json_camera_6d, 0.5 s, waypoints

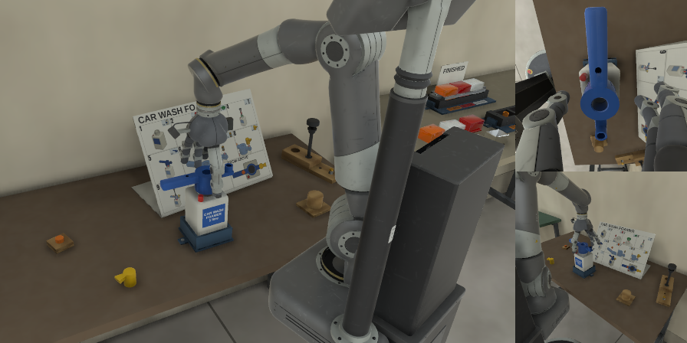R -131 5 1353, -6 86 51, -42 -49 76, 120, tips 0 -70 182, 30 98 175, 0 73 183, -30 101 174. Base. Camera 911, 6 -85 -52
{"arm": {"position": [-0.131, 0.005, 1.353], "rotation": [-0.903, 0.169, -0.395, -0.425, -0.490, 0.761], "gripper": 0.120, "thumb": [0.000, -0.070, 0.182], "index": [0.030, 0.098, 0.175], "middle": [0.000, 0.073, 0.183], "ring": [-0.030, 0.101, 0.174]}, "base": [0.000, 0.000, 0.000]}

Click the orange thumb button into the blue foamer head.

{"arm": {"position": [-0.130, 0.002, 1.350], "rotation": [-0.904, 0.169, -0.392, -0.422, -0.489, 0.763], "gripper": 0.150, "thumb": [0.000, -0.085, 0.176], "index": [0.030, 0.125, 0.157], "middle": [0.000, 0.083, 0.178], "ring": [-0.030, 0.124, 0.157]}, "base": [0.000, 0.000, 0.000]}
